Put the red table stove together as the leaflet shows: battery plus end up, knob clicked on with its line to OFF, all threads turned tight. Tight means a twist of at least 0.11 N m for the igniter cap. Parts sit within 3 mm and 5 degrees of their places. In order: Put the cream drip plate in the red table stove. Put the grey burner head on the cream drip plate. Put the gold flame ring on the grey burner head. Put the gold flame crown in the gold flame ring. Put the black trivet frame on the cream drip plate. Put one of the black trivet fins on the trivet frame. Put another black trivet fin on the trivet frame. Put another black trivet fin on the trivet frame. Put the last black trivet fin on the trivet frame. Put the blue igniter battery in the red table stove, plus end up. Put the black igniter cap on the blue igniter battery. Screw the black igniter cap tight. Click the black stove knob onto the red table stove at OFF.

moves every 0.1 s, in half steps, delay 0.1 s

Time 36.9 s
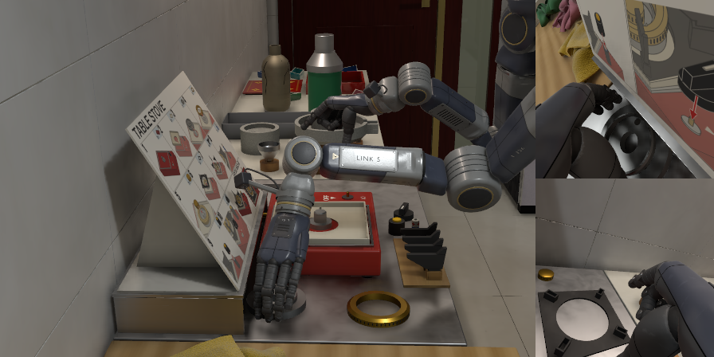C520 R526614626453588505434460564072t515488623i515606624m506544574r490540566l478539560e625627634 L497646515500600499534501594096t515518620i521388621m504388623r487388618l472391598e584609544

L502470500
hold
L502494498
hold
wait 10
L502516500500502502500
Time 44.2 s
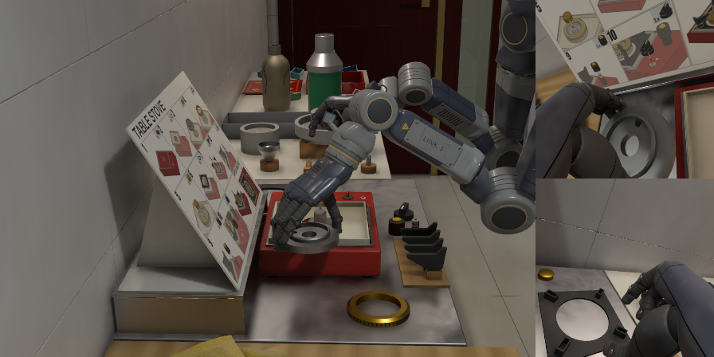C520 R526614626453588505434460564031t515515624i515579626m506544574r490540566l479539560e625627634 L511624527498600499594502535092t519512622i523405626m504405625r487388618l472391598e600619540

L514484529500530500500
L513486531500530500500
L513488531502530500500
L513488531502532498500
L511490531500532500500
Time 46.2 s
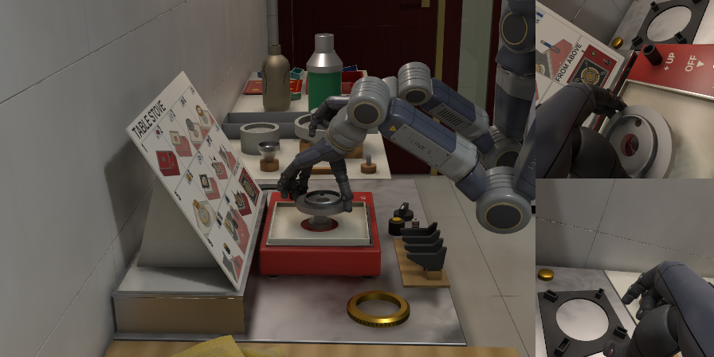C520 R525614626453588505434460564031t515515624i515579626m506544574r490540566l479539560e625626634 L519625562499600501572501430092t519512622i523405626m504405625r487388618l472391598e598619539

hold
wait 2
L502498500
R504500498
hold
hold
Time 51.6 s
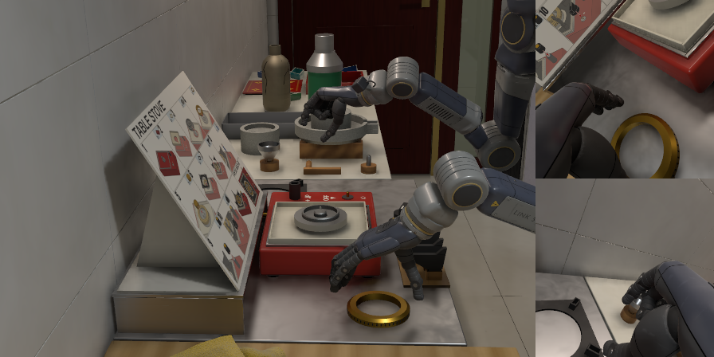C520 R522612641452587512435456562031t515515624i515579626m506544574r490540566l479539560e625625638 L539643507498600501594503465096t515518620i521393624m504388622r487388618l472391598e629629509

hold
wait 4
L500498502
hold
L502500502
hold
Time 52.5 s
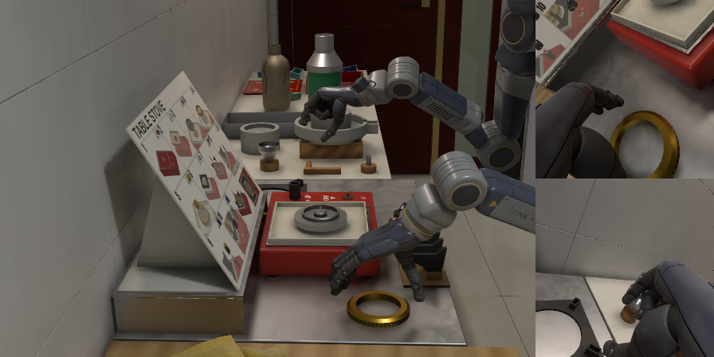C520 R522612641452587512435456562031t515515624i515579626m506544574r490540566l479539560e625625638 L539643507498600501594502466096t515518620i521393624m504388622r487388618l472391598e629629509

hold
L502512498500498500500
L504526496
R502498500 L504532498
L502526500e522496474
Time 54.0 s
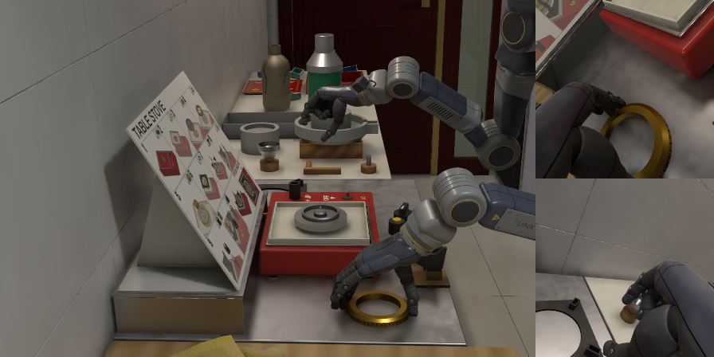C520 R522611641452587512436456562031t515515624i515579626m506544574r490540566l479539560e625625639 L539649507498600501594502466095t517508623i522397625m504398625r487388618l472391598e634628504

Lm501519500
Lt499480502i500501500
Lt498480503
Lt497480503i500502501m501517500
hold
hold
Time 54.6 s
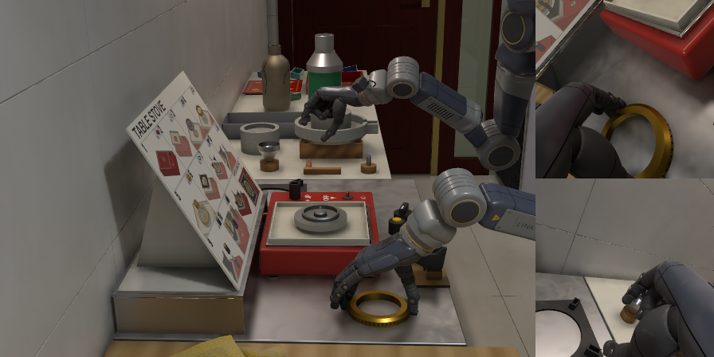C520 R522612641452587512435456562031t515515624i515579626m506544574r490540566l479539560e625625639 L539649507497600501594503467095t519509623i522398625m503401625r487388618l472391598e634628503

L504486498
L504466500
L499448510
L496440520
L491438533i500503501
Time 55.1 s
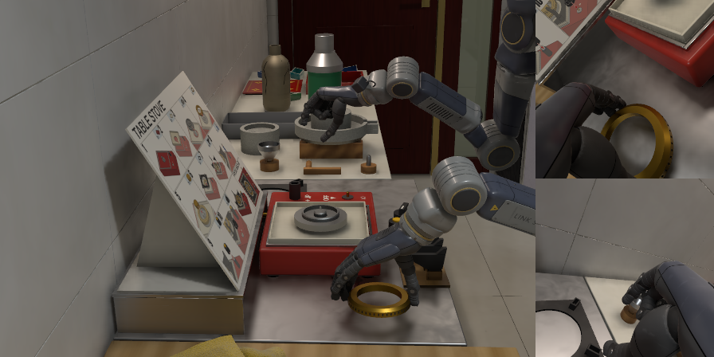C520 R522612641452587512435456562031t515515624i515579626m506544574r490540566l479539560e625625639 L539643508498600501594502466095t518509623i522398625m503400625r487388618l472391598e629629508

L486440545t499481503
L481442560
L476444570
L474450578
L472458582
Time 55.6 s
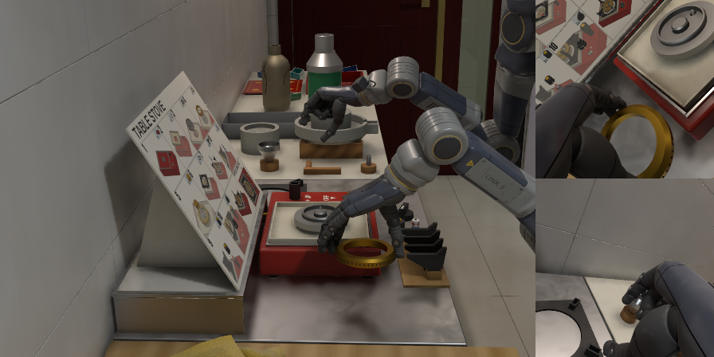C520 R522612641452587512435456562031t515515624i515579626m506544574r490540566l479539560e625625639 L534628521498600500594502466095t518509624i522398626m503401625r487388618l472391598e613627524

L473466584
L471470585
L471478587
L469486587
L471498585e493482535
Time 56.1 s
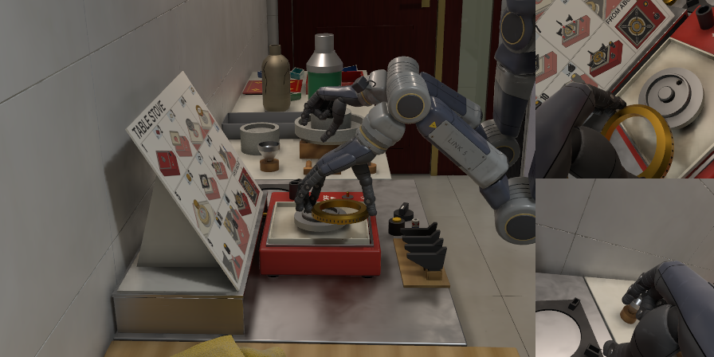C520 R522612642452587512435456562031t515515624i515579626m506544574r490540566l479539560e625625639 L525619547499600500594501466095t518509624i522398626m503401625r487388618l472391598e604621539

L474510576e500486528
L484524553e507498511
L492530527e512506497
L497520508
hold
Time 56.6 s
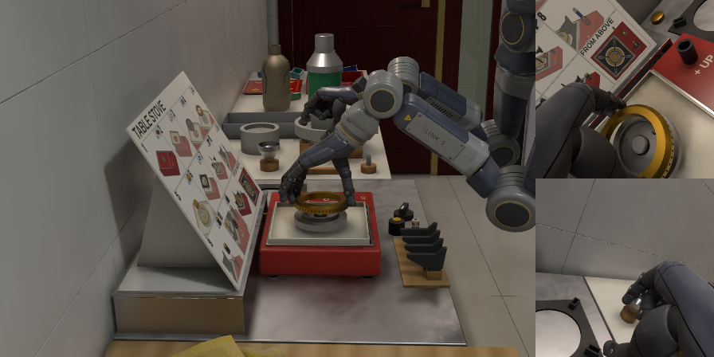C520 R522612642452587512435456563031t515515624i515579626m506544574r490540566l479539560e625625639 L519624562499600500594501466095t518509624i522398626m503401625r487388618l472391598e605619542

L504500498
hold
hold
L500498496506500500500
L500500494510500499500
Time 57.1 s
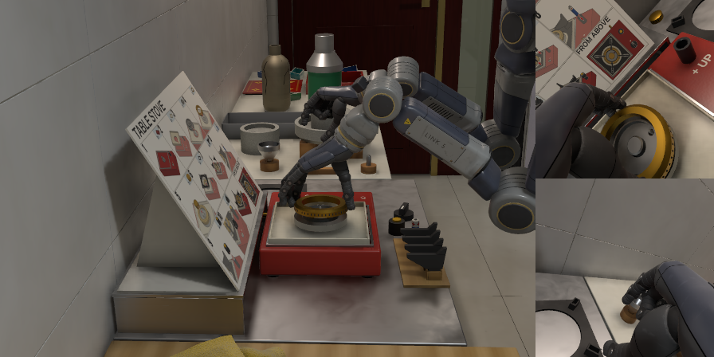C520 R522612642452587512435456563031t515515624i515579626m506544574r490540566l479539560e625625639 L519625562498600500594502466095t518509624i522398626m503401625r487388618l472391598e605620542

L500504494
L502506498
L502508500
L502508500
L502510498
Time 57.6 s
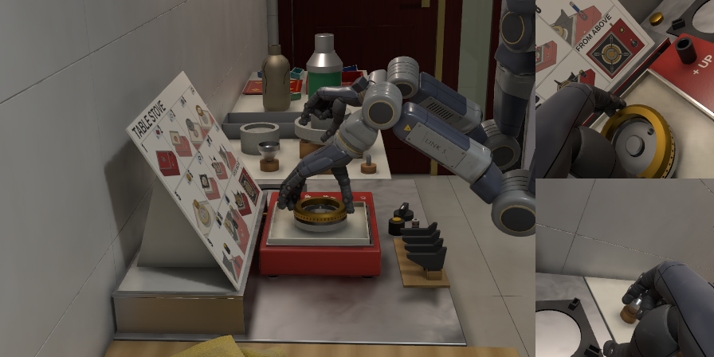C520 R522612642452587512435456562031t515515624i515579626m506544574r490540566l479539560e625625639 L519627562499600505594503467095t518509624i522398626m503401625r487388618l472391598e606620540

L502508498
hold
hold
L504500498t499485502m501513500
L504496498t500495501i500501500m500504500
Lt500501500i500499500m500499500r500499499l500499499
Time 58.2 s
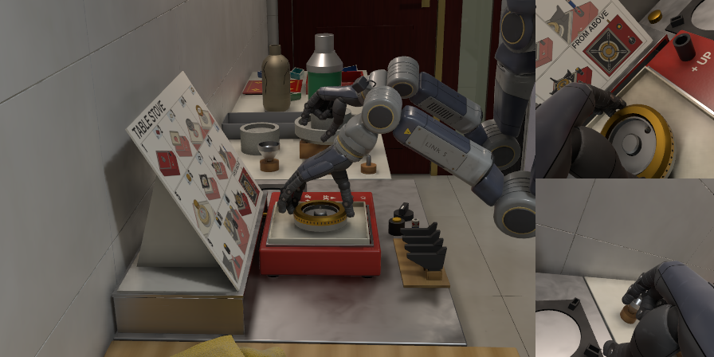C520 R522612642452587512435456563031t515515624i515579626m506544574r490540566l479539560e625625639 L519628562499600505594502467095t518510623i522398626m503400625r487388618l472391598e606621539

L504496498t500502500i500497499m500498500r500497498l500498498
L504496498t500502500i500495498m500496500r500496497l500496497
Lt500503499i500494497m500496500r500495497l500495497
Lt499507496i500487493m500490496r500491494l500494495
Lt498506497i500486493m501491497r500495497l500497498
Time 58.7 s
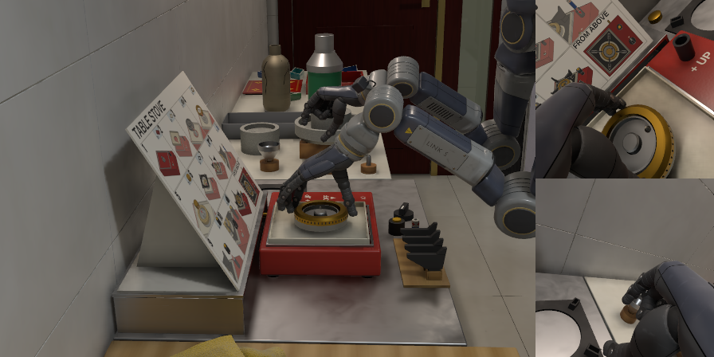C520 R522612642452587512435456562031t515515624i515579626m506544574r490540566l479539560e625625639 L519628562499600505594503466096t518514623i522397625m503395625r487383615l472385594e606621539

Li499491495r500499500l500502501
L502498500t500501499i499497498r500504503l500503503
R498500498498500500500 L502494498t499500499i500500499r500506504l500505504
R475510492494500500500 L502480496t499499500i500498499r500507504
R447520486488500501500 L501466490500502502500i500497498r500505503
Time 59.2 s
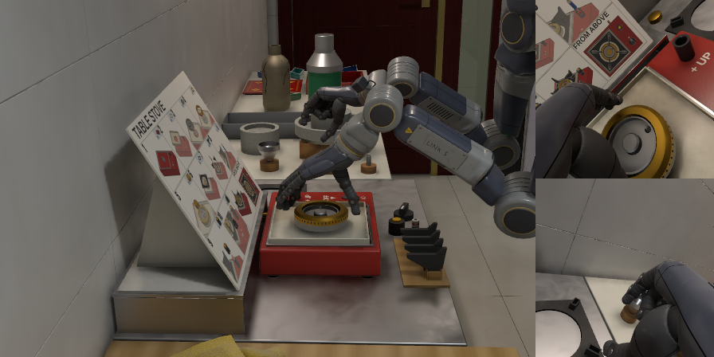C520 R522612642452587512435456563031t515515624i515579626m506544574r490540566l479539560e625624639 L519628562499600505594503466096t517519620i521391623m504388622r487382615l472387596e606621540

R420530480480500502500 L499462466499508510500l500501501
R408534477474500504500e432472530 L499464438497512518500i500496498r500501501
R404534476472500504500 L499472418496514522500
R404534476474500502500 L500478406496516524500
R404536476474500502500 L500484402494516525500
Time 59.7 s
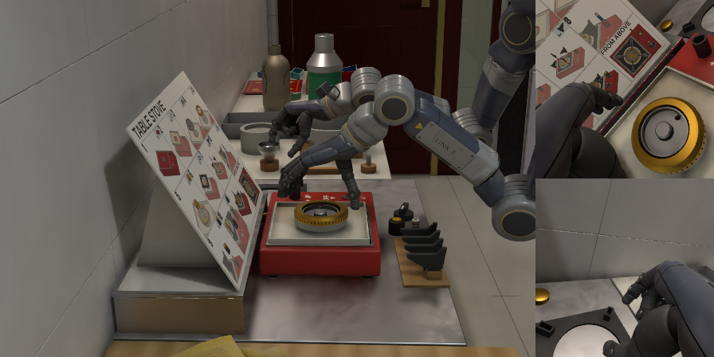C520 R498621636451587493436470571031t515515624i515579626m506544574r490540566l479539560e605617646 L518618548485599503589515458096t515518620i521391623m504388622r488387618l472390598e605623534

R404538476472500502500 L498488402492516525500e505512467
R404540478472498502500 L496492404492516525500e504510472
R404542478472498502500 L498494404492516525500e500508472
R408546479474500502500 L498494406492516525500
R416548481474500502500 L499494410492514523500
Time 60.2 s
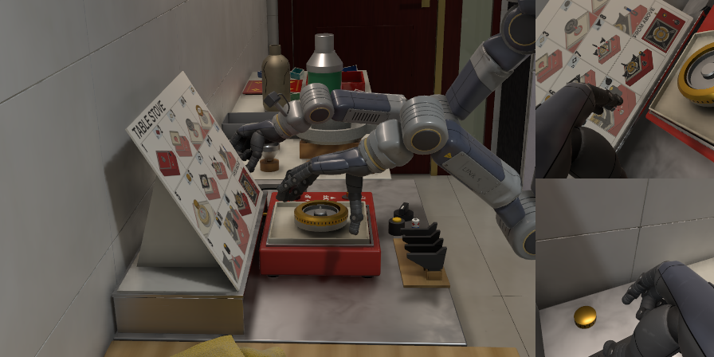C520 R471632628451582470435489576031t515515624i515579626m506544574r490540566l479539560e587607643 L516615521463593500576531443096t515518620i521391623m504387622r488387618l472390598e606626525

R439546485480500504500 L498494428491512517500
R461540491486500503500 L500496448493508511500
R482526497 L502496472496504506500
hold
hold
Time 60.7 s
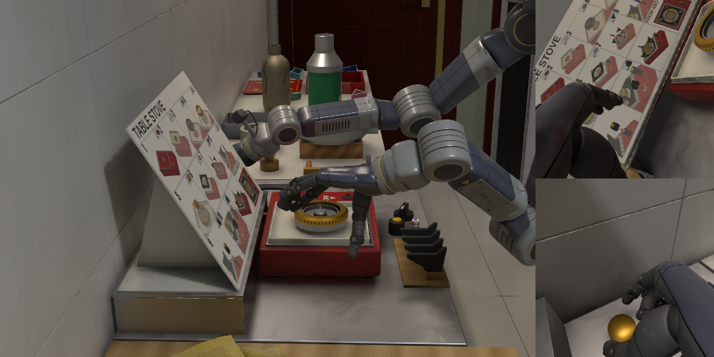C520 R458642625450577459435498576031t515515624i515579626m506544574r490540566l479539560e579603638 L515614507452588499567536436096t515518620i521391623m504387622r488387618l472390598e603625523

hold
hold
hold
Li500497498m500501500
Lt500499501i499498499m500517500r500509502l500502501
Lt500497502i497501500m500548490r500541499l501522509
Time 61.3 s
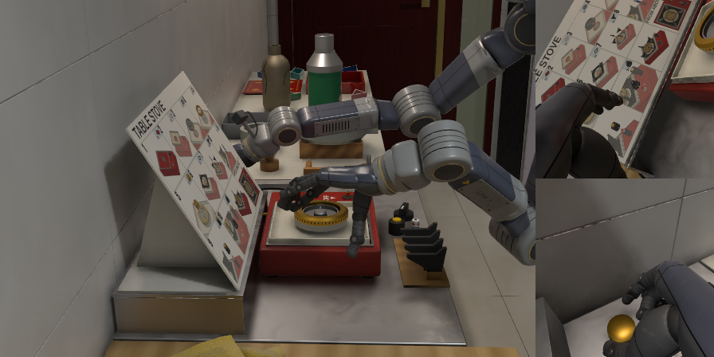C520 R458642625450577460435498576031t515515624i515579626m506544574r490540566l479539560e579603638 L515614507452588499568536436096t515518620i520392623m504392623r488389619l472391599e603625523

Lt499495503i495502501m501560467r501567474l505554501
Lt500495502i496502500m502547455r502557453l507566473
Lm502521465r501529452l505544454
Li499500500r500506474l501515465
Lm500501494r501501491l500500484
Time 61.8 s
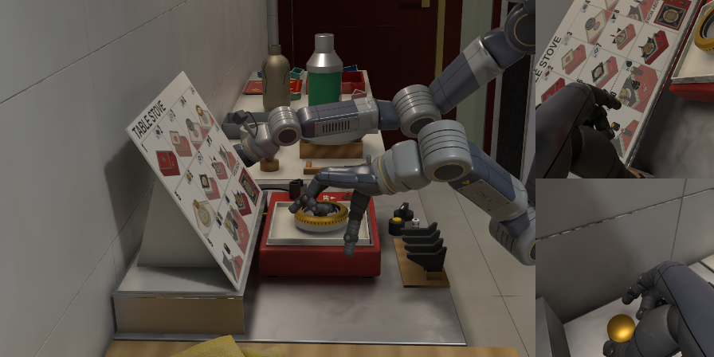C520 R458642625450577460435498576031t515515624i515579626m506544574r490540566l479539560e579603638 L515614507452588499568536436072t515512623i515394623m506456577r489460569l478461565e603625523

Ll501500495
Lr501500498
hold
R502506500 Ll500500499
R500520500498500498500e492492499
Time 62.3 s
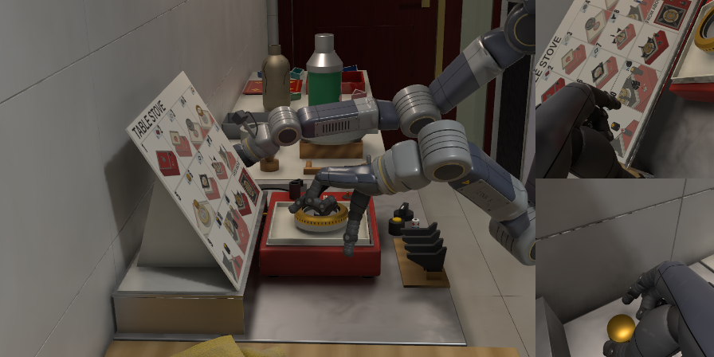C520 R458643625450577460435498576031t515515624i515579626m506544574r490540566l479539560e579603638 L515614507452588499568536436072t515512623i515394624m506456574r490460566l479461560e603625523

R500528500e492492495
R500526500e493496491
R502520498e495500492
R504510500e498500496
hold
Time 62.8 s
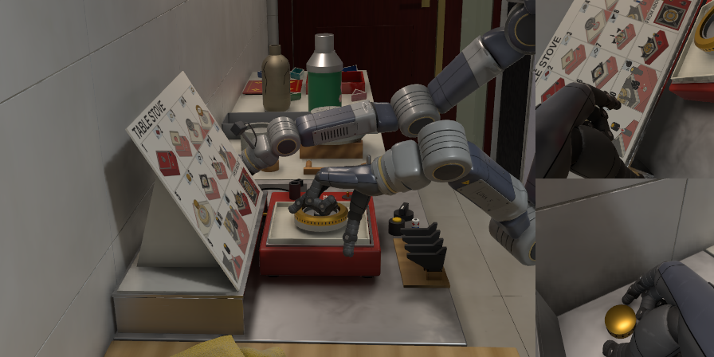C520 R457649625450576459435499576031t516515624i515579626m506544574r490540566l479539560e578602637 L515614507452588499568536436072t515512623i515394624m506456574r490460566l479461560e603625523

Rt499499500
hold
Rt499508500i500491500
Rt499502500i500497500
Rt499508499i501492499m500500498r500500498l500501498
R502500500t499513497i501487497m500500497r500500497l500500497
Rt499514497i501486497m500500497r500500497
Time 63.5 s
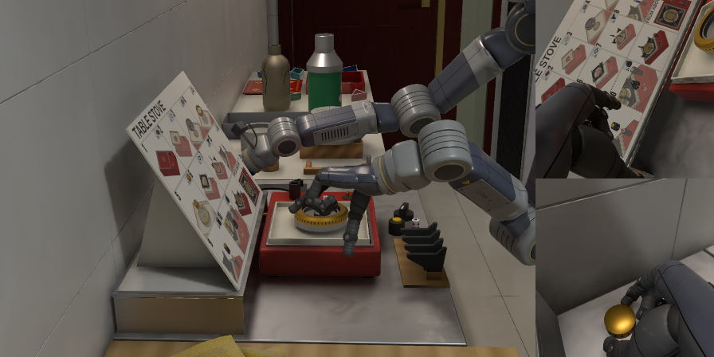C520 R458649625450576459435499576025t516519624i515574626m506544574r490540566l479539559e578602637 L515614507452588499568536436072t515512623i515394624m506456574r490460566l479461560e603625523

Rt499512498m500500497r500500497l501500497
Rt500509499i501491499m500500497r500500497
Rt499505499i500495499m500500497r500500497l501501498
Rt500506499i501494499m500500497r500500497l500500498
R506488500t499506499m500500497l500500498 Lt500488502i500508502
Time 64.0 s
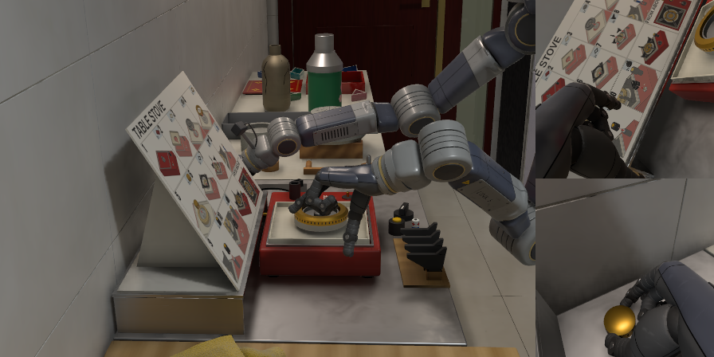C520 R458649625450577459435499576020t516522624i515571625m506544568r490540561l479540555e578602637 L515614507452588499568536436072t515512623i515394624m506456574r490460566l479461560e603625523

R514470499t499504499i500496499m500500497r500501498l500501498 Lt500485502i500511502
R532450495m500501498 L502498500i500514501
R554440492m500501500r499502499 Lt500493500i500512500
R569434488t501506499i501495499 Li500510499
R577432484t501507499i501493499m501500500e550530520 Lt500498498i500511500
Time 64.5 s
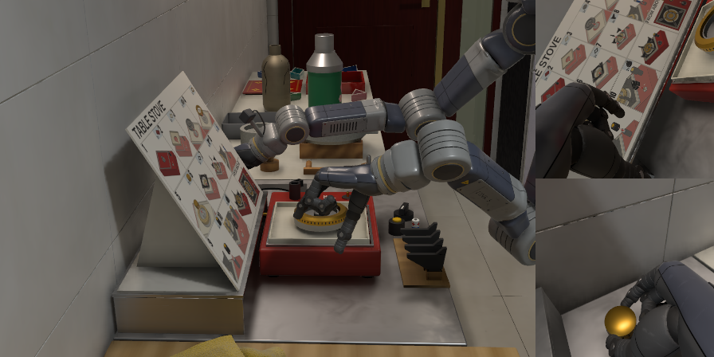C520 R466638624450577459436499577021t515522624i515571625m506545565r490542558l479541553e588609642 L515614507452588499568536436047t515496626i515412625m506456574r490460566l479461560e603625523

R580432478500500500500t502509499i502492499m500500498r500501499l500501499e547526514 Lt500491499i500512500
R580434474t502510498i502491498m500500498r500501498e541524507 Lt500489500i500512500
R582436467t501511498i501489498e536522499 Lt500489500i500510500
R581440463t501511498l500500499e530518496 Lt500490500i500505500
R581444455e523516492 Lt500491500i500504500
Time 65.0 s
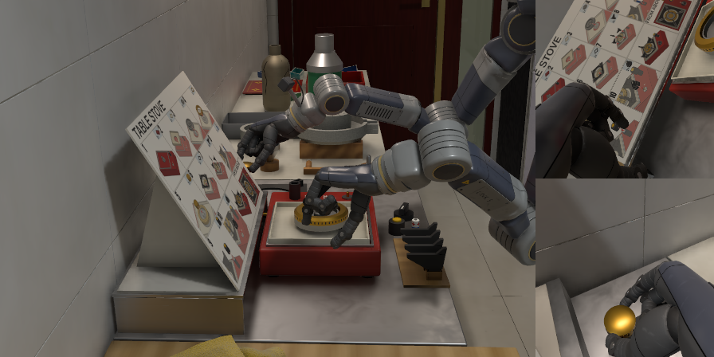C520 R488621618450577460436498577020t516523624i515570625m506545563r490543556l478542552e599615643 L515614507452588499568536436027t515484624i515429625m506456574r490460566l479461560e603625523

R580448449m500500499e517514489 Lt500501500i500503500
R578454442e511512485 Lt500497499i500509498m500500499r500499498l500500498
R575462434e505510484 Lt500499500i499500500m500500501r500499500l501500500
R572470426e498508480 Lt500494499i500503499m501500500r500500499l500500499
R568478418e490506477 Lt500498501i500497501m500500501r500500501l500500501
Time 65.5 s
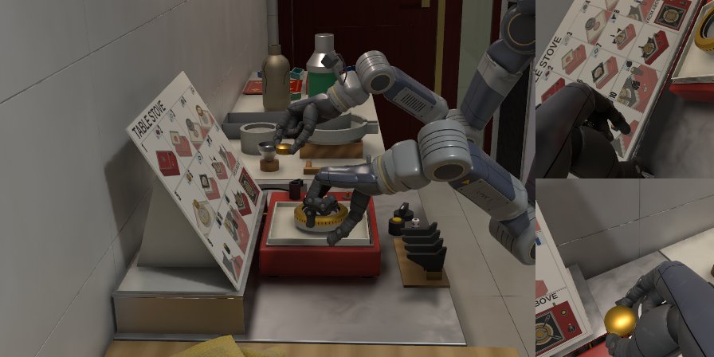C520 R506610605450577460436498577020t516523624i515570625m506545563r490543556l478542551e602618640 L515614507452588499568536436018t515479624i515435625m506457574r490459565l479461559e603625523

R559490411e486504471 Lt500498500i500502500
R551502408e481502467 Lt500494499i501506499m500500498r500500499l500500499
R542516404e479500466 Lt500499500i500498500m500499500r500501500l501500500
R532528403e479500466 Lm500500501
R519542410e483500465 Li499495501m500500501r500500501l500500501
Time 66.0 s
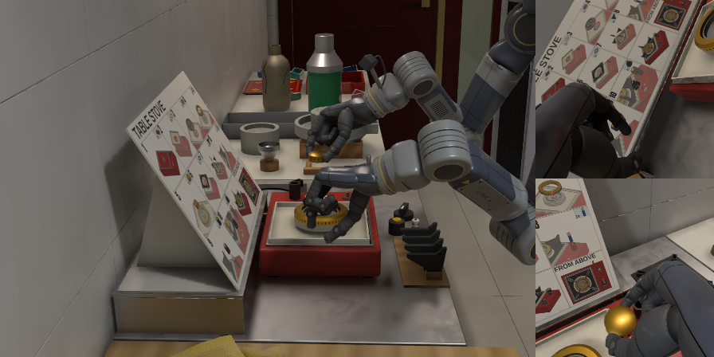C520 R521609581450577460436499577020t516523624i515570625m506545563r490543556l478542551e599619632 L515614507452588499568536436012t515473624i516436625m506456573r490460565l479461559e603625523

R504554419e487500469
R493556438e494502476
R485550463e499502488
R485534485e502502498
R494514496
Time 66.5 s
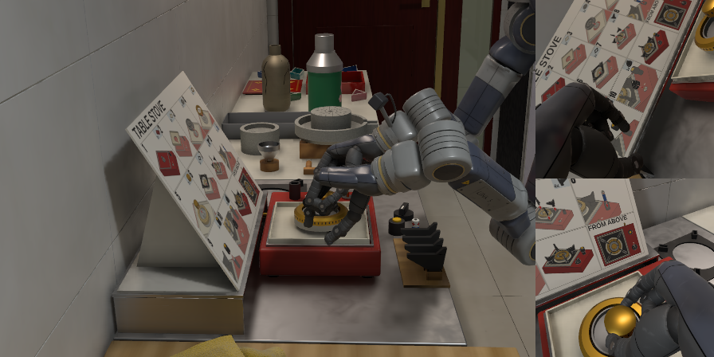C520 R521623562450577460436499577020t516523624i515570625m506545563r490543556l478542551e596620624 L515614507452588499568536436016t515475624i515431626m506456574r490460566l478461560e603625523

hold
hold
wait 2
R500498502
hold
hold
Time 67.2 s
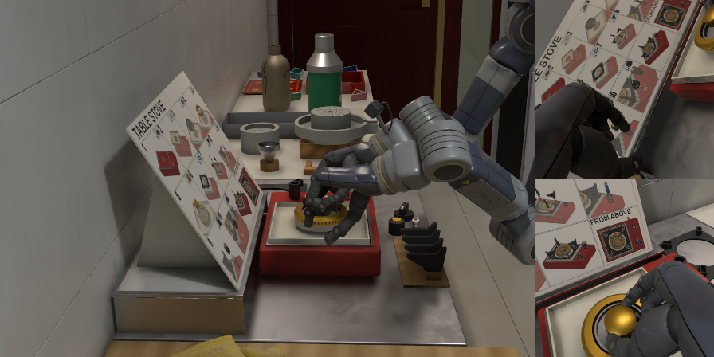C520 R520624562450577459436499576020t516523624i515570625m506545563r490543556l478542551e596620624 L515614507452588499568536436016t515475624i515431626m506456574r490460566l478461560e603625523

R502498502
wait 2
R500500502
R500502502498500498500
R500506502
R500508500
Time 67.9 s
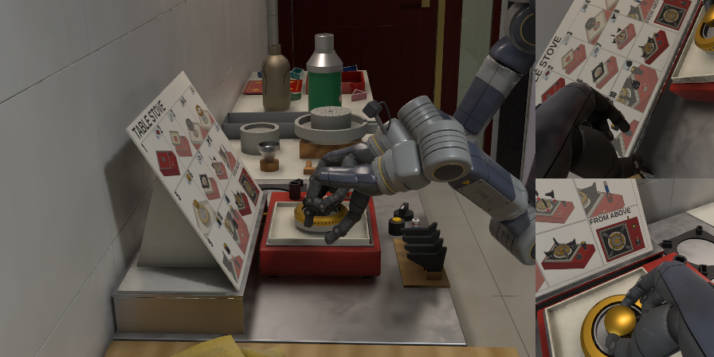C520 R520625562451577459436500576020t516523624i515570625m506545563r490543556l478542551e596620625 L515614507452588499568536436016t515475624i515431626m506456574r490460566l478461560e603625523

R502510500
R504510500
R502508502
R502508502
hold
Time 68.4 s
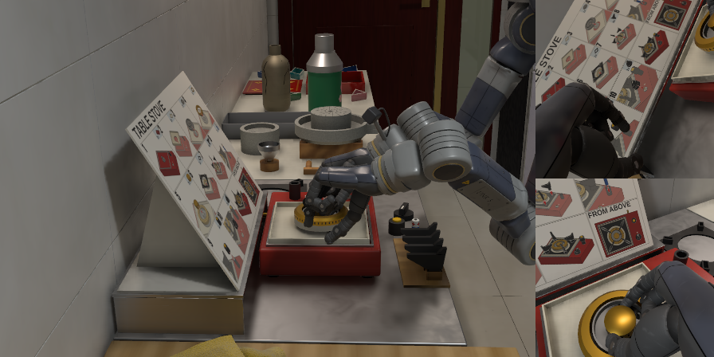C520 R519628562451577459436500576020t516523624i515570625m506545563r490543556l478542551e598621625 L515614507452588499568536436016t515475624i515431626m506456574r490460566l478461560e603625523

hold
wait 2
R500496500t501508498i501492498
R500494500t500503500i500497500
R502492500t500499500i500501500
R504492500t500498500i500502500
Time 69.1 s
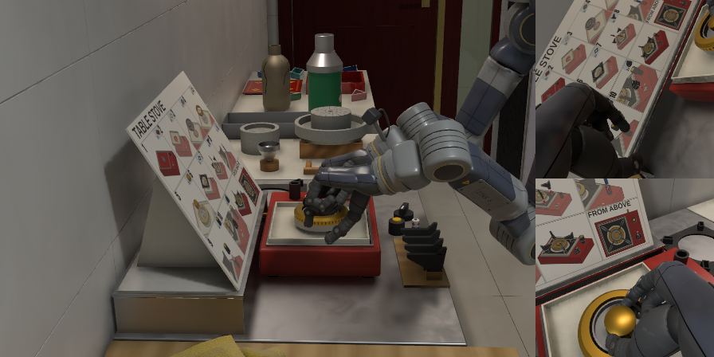C520 R519628562451577459436500577020t516522624i515571625m506545563r490543556l478542551e598621625 L515614507452588499568536436016t515475624i515431626m506456574r490460566l478461560e603625523

R502492502t500497500i500503500
Rt500497500i500503500
R502496500i500503500m500499502r500499502l500499501
Rm500499506l500499504
Rr500497503l500499503
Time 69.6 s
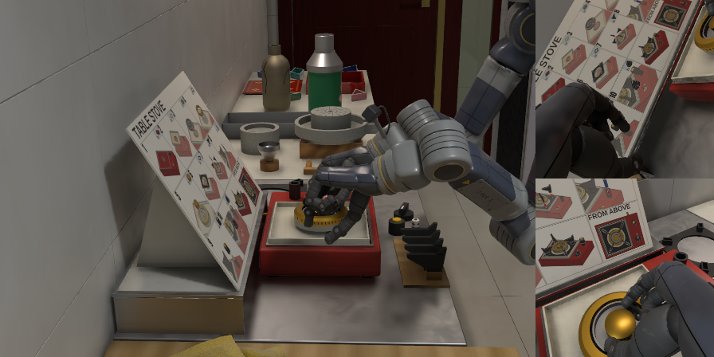C520 R519627562451577459436500577026t515518624i515575625m506544563r490542557l478541551e597620624 L515614507452588499568536436016t515475624i515431626m506456574r490460566l478461560e603625523

Rm500500504r500498503l500500503
R502496502m500500502r500500502
R502482502r500500501l501500501
R502468504502498500500r500501501
R504462520508496501500m500500502r500500502l501500501
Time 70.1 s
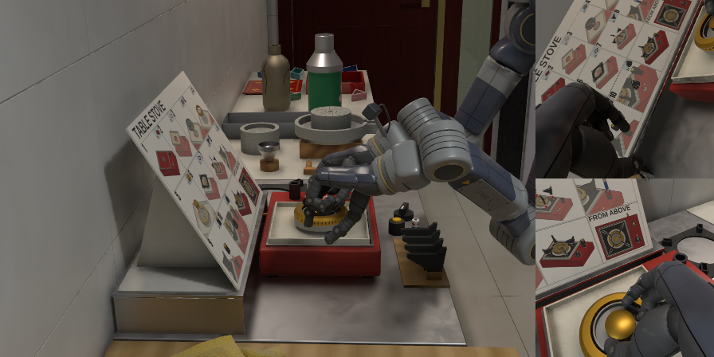C520 R519625562451577459436500576027t515518624i515575625m506543569r490541560l478541555e597620624 L515614507452588499568536436016t515475624i515431626m506456574r490460566l478461560e603625523

R503464540514492505500m500500503l500500502e496494524
R505470564525486506500t500499500m500500504r500499503e515500541
R507478584531484508500r500500502l500500502e538508549
R507484594533482507500r500500502e556512550
R508488596535480507500r500500502e566512549
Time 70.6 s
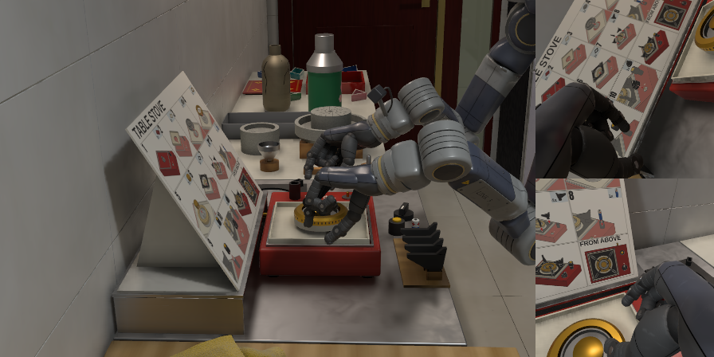C520 R520616578451582469428482567027t515517624i515576625m506543573r490540564l478540558e603621635 L515614507452588499567536436016t515475624i515431626m506456574r490460566l478461560e603625523

R508490596537480505500m500500501r500500502l500499501e570510545
R508494596537480505500e572506542
R508496598536478503500e568498549
R508494600536480503500l501499501e561486557
R506494600536480501500e556472572
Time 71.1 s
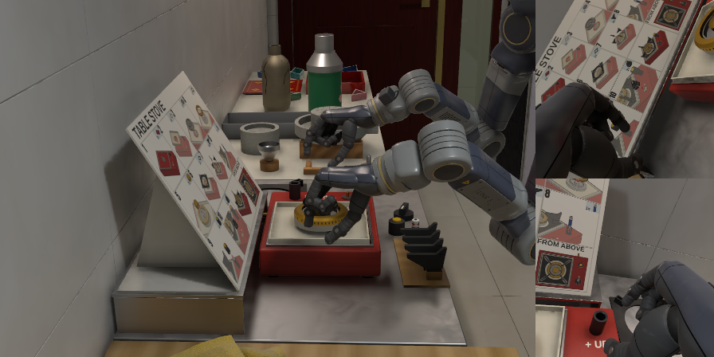C520 R522615605452587488418460541027t515517624i515576625m506543574r490540566l478539559e621621648 L515614507452588499568536436016t515475624i515431626m506456574r490460566l478461560e603625523

R506498598534480499500e553458580
R508498596534480499500e551446580
R509496590532480499500e548440574
R508496574524486498500e537444561
R504496554516490499500
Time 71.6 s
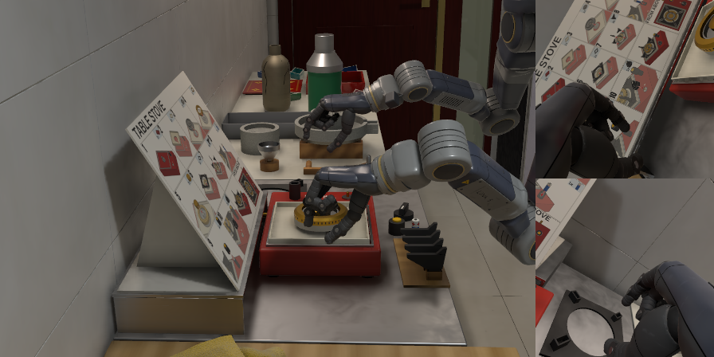C520 R524614631452588507413452511027t515517624i515576625m506543574r490540566l479539560e634607667 L515614507452588499567536436016t515475624i515431626m506456574r490460566l478461560e603625523

R502496528
R503498508504500500500
hold
R502498496500500500500
R502498498
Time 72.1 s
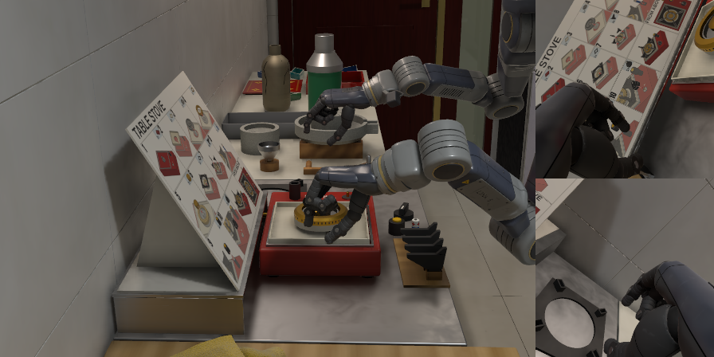C520 R524614637453587510412452506027t515517624i515576625m506543574r490540566l479539560e636604670 L515614507452588499568536436016t515475624i515431626m506456574r490460566l478461560e603625523

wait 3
R502500498
hold
R500500498
hold
R502498498
hold
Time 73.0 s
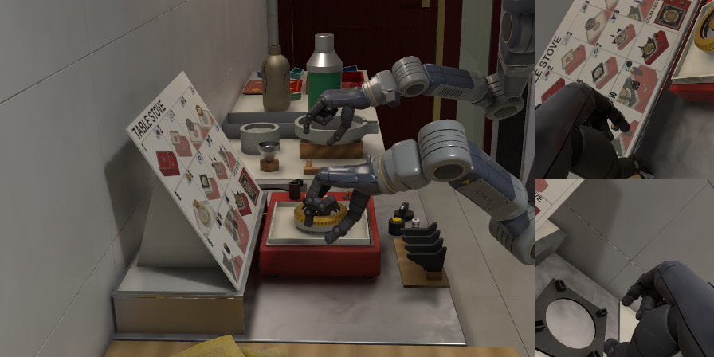C520 R524614636453588510412452506027t515517624i515576625m506543574r490540566l479539560e636604670 L515614507452588499568536436016t515475624i515431626m506456574r490460566l478461560e603625523

B500496500
B500485500
B500470500
B501457499
B501448499
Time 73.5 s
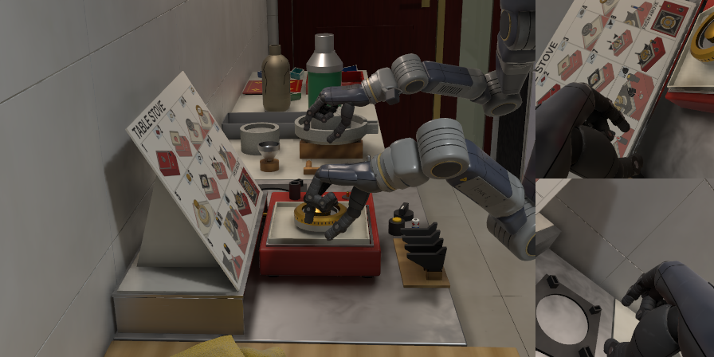C520 R525614647453587511413452506027t515517624i515576625m506543574r490540566l479539560e637604681 L516614517452588499567536436016t515475624i515431626m506456574r490460566l478461560e603625534

B501446499
B500450500
B500459500
B500472500
B500488499
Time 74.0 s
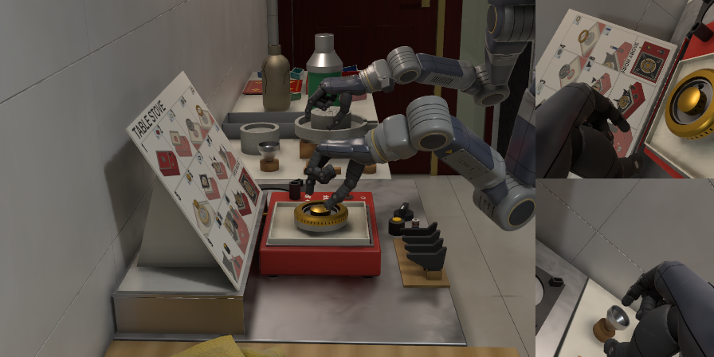C520 R527614672453588510413452506027t515517624i515576625m506543574r490540566l479539560e638604703 L518614543452588499567536435016t515475624i515431626m506456574r490460566l478461560e605625556

hold
hold
hold
hold
hold
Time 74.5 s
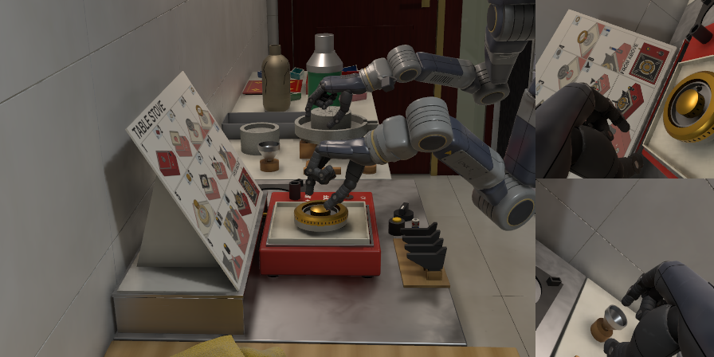C520 R527614672453587510413452506027t515517624i515576625m506543574r490540566l479539560e639604706 L518614543452588499567536436016t515475624i515431626m506456574r490460566l478461560e605625559

hold
hold
hold
hold
Rt500503500i501497500 L490502529498500498500
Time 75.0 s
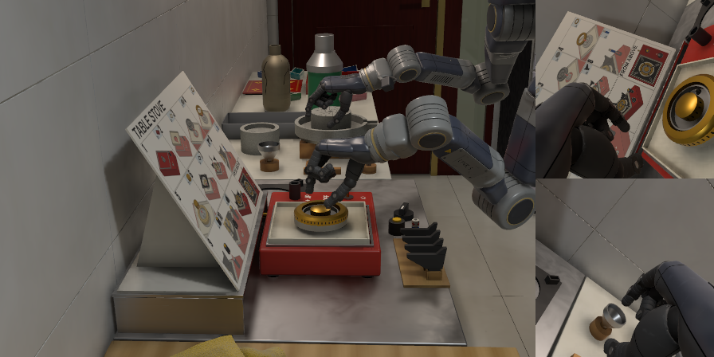C520 R527614673453587510413452506027t515517624i515576625m506543574r490540566l479539560e639604706 L518614543452588499567536435016t515475624i515431626m506456574r490460566l478461560e605625559

Rt500505500i501495500 L479506564494500499500
Ri500495500 L473504589492502497500
Rt500504500i500495500 L470502601490502495500
Rt500503500 L469500607490502495500
Rt500503500i500496500l500500499 L469500609490502495500e485484541
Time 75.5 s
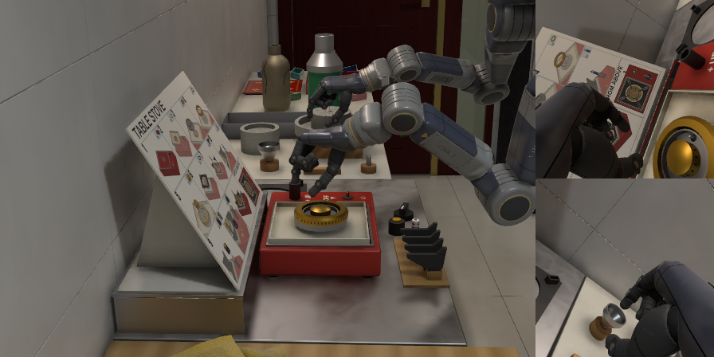C520 R527614673453587510413452506018t515523624i515569625m506543574r490540566l479539560e639604706 L510615567456589493568528432016t515475624i515431626m506456574r490460566l478461560e606624564

Ri500499500l500501500 L469502607490502495500e482480546
R502500498498500500500t500503499i500496499m500500499 L469504607490502495500e480478544
R495510490490506499500t500501500i500501500m500501500 L465510603490502495500e478474544
R486522481482514500500 L463512603492502495500e474470544
R480530472474520498500m500500501l500499500 L460520600492502495500e471468543
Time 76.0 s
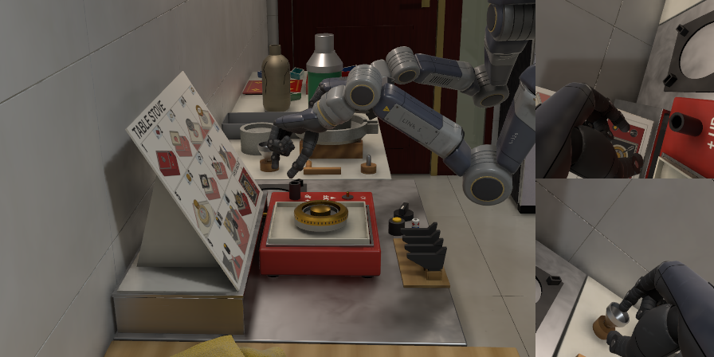C520 R526616672453588507413453512015t515526624i516567625m506544574r490540566l479540560e638605705 L502617593460591485568518429016t515475624i515431626m506456574r490460566l478461560e601619574

R477534468468524497500 L456526596490502495500e469466541
R473540462461530495500 L451536590490502495500e467462535
R471546460457534494500 L449546583492502497500e462458529
R470550458457534492500 L445560565492502495500
R473550460459532489500 L444568549492502495500
